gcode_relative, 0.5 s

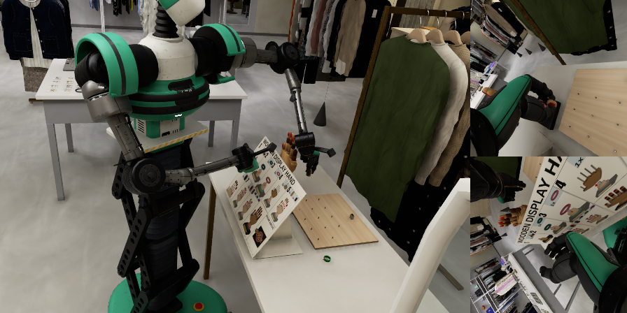R 125 291 276, -78 63 4, 25 37 -90, 28, tips 15 25 124, 21 69 125, 4 68 125, -12 69 122, -28 71 109. L 264 533 162, -3 7 -100, 24 -97 -8, 8, tips 15 -36 124, 24 -59 126, 6 -57 125, -10 -43 56, -22 -42 51. Base. Camera 909 -697 937, -57 67 -48, 72 69 10

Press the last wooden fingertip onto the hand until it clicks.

T1 G91 G1 X0.0 Y0.0 Z0.0 A0.0 B0.0 C0.0 S28.3
T2 G91 G1 X-38.9 Y7.0 Z50.9 A-0.2 B0.8 C-20.3 S0.0
